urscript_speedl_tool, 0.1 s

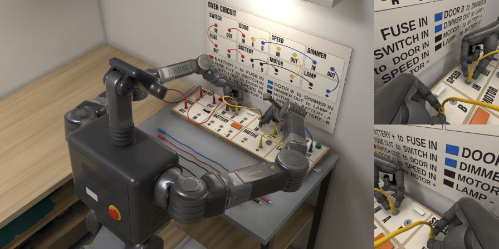R 239 1133 1322, -53 82 21, 38 0 93, 0, tips 15 37 125, 16 57 126, 7 44 63, -10 43 56, -22 42 51. L 143 1133 1407, 13 82 -56, -96 -3 -27, 0, tips 15 -37 124, 16 -57 125, 7 -45 63, -10 -43 56, -22 -42 51. Base. Camera 1186, -3 65 76, 100 5 0

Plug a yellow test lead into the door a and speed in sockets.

speedl(in_tool([0.000, 0.000, 0.000, 0.00, 0.00, 0.00]), a=5) # right
rq_move(255) # right
set_thumb([-0.006, -0.014, 0.010]) # right
set_index([-0.002, 0.024, 0.014]) # right
set_middle([0.000, 0.000, 0.000]) # right
set_ring([0.000, 0.000, 0.000]) # right
set_little([0.000, 0.000, 0.000]) # right
speedl(in_tool([0.000, -0.004, -0.004, 0.00, 0.00, 0.00]), a=5) # left
rq_move(255) # left
set_thumb([0.000, 0.000, 0.000]) # left
set_index([0.000, 0.000, 0.000]) # left
set_middle([0.000, 0.000, 0.000]) # left
set_ring([0.000, 0.000, 0.000]) # left
set_little([0.000, 0.000, 0.000]) # left
set_base([0.000, 0.000, 0.00])
